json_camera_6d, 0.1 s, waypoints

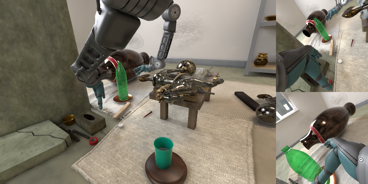R -24 -163 1178, -87 49 5, -14 -34 93, 96, tips 15 -26 116, 21 119 116, 4 119 118, -12 120 114. L -176 44 679, 8 91 41, 15 39 -91, 96, tips 15 11 123, 21 -102 125, 4 -104 125, -12 -105 122. Base. Camera 546, -7 -92 -39
{"right": {"position": [-0.024, -0.163, 1.178], "rotation": [-0.476, -0.800, -0.366, -0.141, -0.341, 0.929], "gripper": 0.096, "thumb": [0.015, -0.026, 0.116], "index": [0.021, 0.119, 0.116], "middle": [0.004, 0.119, 0.118], "ring": [-0.012, 0.120, 0.114]}, "left": {"position": [-0.176, 0.044, 0.679], "rotation": [0.985, -0.137, 0.108, 0.154, 0.391, -0.907], "gripper": 0.096, "thumb": [0.015, 0.011, 0.123], "index": [0.021, -0.102, 0.125], "middle": [0.004, -0.104, 0.125], "ring": [-0.012, -0.105, 0.122]}, "base": [0.000, 0.000, 0.000]}

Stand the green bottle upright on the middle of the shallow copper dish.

{"done": true}
